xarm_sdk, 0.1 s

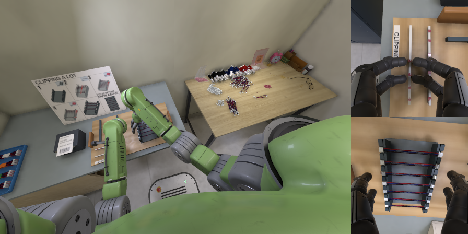R 476 74 76, 0 0 -100, -17 99 0, 126, tips 18 -79 144, 18 79 144, -18 78 144, -18 -78 144. L 381 298 32, -4 48 -88, 100 7 0, 8, tips 18 12 131, 18 -12 131, -18 -12 130, -18 13 131. Base. Camera 99 -17 713, 51 -14 -85, -25 -97 0
right.set_servo_cartesian([476.0, 73.8, 75.6, -180.0, -0.1, -170.3])
right.set_gripper_position(850)
right.move_thumb(18.3, -78.6, 144.0)
right.move_index(18.4, 78.5, 143.8)
right.move_middle(-18.4, 78.2, 144.2)
right.move_ring(-18.4, -78.2, 144.0)
left.set_servo_cartesian([380.9, 297.5, 31.6, -179.7, -28.5, 93.7])
left.set_gripper_position(57)
left.move_thumb(18.4, 12.1, 130.6)
left.move_index(18.4, -12.3, 130.6)
left.move_middle(-18.4, -12.3, 130.4)
left.move_ring(-18.4, 12.6, 130.9)
base.move(0.0, 0.0, 0.0)

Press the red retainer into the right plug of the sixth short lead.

right.set_servo_cartesian([476.7, 73.6, 75.9, -180.0, 0.0, -170.3])
right.move_thumb(18.3, -78.2, 144.8)
right.move_index(18.4, 77.8, 144.5)
right.move_middle(-18.4, 78.3, 144.1)
right.move_ring(-18.4, -78.5, 143.9)
left.set_servo_cartesian([381.3, 296.3, 30.7, -179.7, -28.5, 93.7])
left.set_gripper_position(55)
left.move_thumb(18.4, 11.8, 130.9)
left.move_index(18.4, -12.4, 130.5)
left.move_middle(-18.4, -12.4, 130.4)
left.move_ring(-18.4, 12.7, 130.8)
